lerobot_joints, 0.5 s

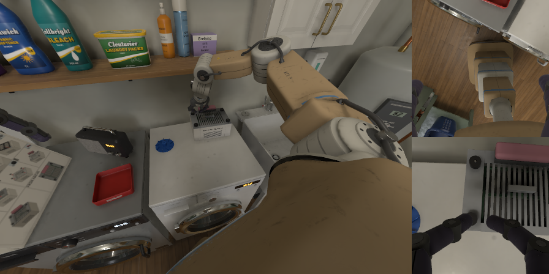R joints 107 45 -122 78 -59 -14 -118, 558 -484 224, 46 -28 -84, -51 -86 2, 14, tips 0 -17 145, 0 14 145. L joints 156 -10 -146 73 -32 79 -87, 398 95 486, 0 0 -100, 0 -100 0, 126, tips 0 75 146, 0 -74 147. Torso joints 625. Base. Head -45 44. Camera 75 -61 648, 51 -51 -70, -71 -71 0
{"right_j1.pos": 107.3, "right_j2.pos": 45.3, "right_j3.pos": -122.2, "right_j4.pos": 77.8, "right_j5.pos": -58.6, "right_j6.pos": -13.6, "right_j7.pos": -118.1, "right_grip.pos": 11, "right_thumb_x.pos": 0.0, "right_thumb_y.pos": -16.7, "right_thumb_z.pos": 145.0, "right_index_x.pos": 0.0, "right_index_y.pos": 14.2, "right_index_z.pos": 145.1, "left_j1.pos": 156.1, "left_j2.pos": -10.0, "left_j3.pos": -146.4, "left_j4.pos": 73.4, "left_j5.pos": -31.8, "left_j6.pos": 79.5, "left_j7.pos": -86.9, "left_grip.pos": 100, "left_thumb_x.pos": 0.0, "left_thumb_y.pos": 74.6, "left_thumb_z.pos": 146.0, "left_index_x.pos": 0.0, "left_index_y.pos": -74.1, "left_index_z.pos": 146.5, "t1.pos": 624.8, "forward.pos": 0.0, "left.pos": 0.0, "turn_left.pos": 0.0, "pan.pos": -44.9, "tilt.pos": 44.0}

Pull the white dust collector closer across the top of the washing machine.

{"right_j1.pos": 92.9, "right_j2.pos": 48.2, "right_j3.pos": -123.3, "right_j4.pos": 54.2, "right_j5.pos": -34.8, "right_j6.pos": -9.5, "right_j7.pos": -136.0, "right_grip.pos": 15, "right_thumb_x.pos": 0.0, "right_thumb_y.pos": -18.1, "right_thumb_z.pos": 145.6, "right_index_x.pos": 0.0, "right_index_y.pos": 17.7, "right_index_z.pos": 146.6, "left_j1.pos": 156.1, "left_j2.pos": -10.1, "left_j3.pos": -146.7, "left_j4.pos": 73.1, "left_j5.pos": -31.7, "left_j6.pos": 79.9, "left_j7.pos": -87.1, "left_grip.pos": 100, "left_thumb_x.pos": 0.0, "left_thumb_y.pos": 74.6, "left_thumb_z.pos": 146.0, "left_index_x.pos": 0.0, "left_index_y.pos": -74.1, "left_index_z.pos": 146.5, "t1.pos": 622.8, "forward.pos": 0.0, "left.pos": -0.1, "turn_left.pos": 0.0, "pan.pos": -44.9, "tilt.pos": 44.0}
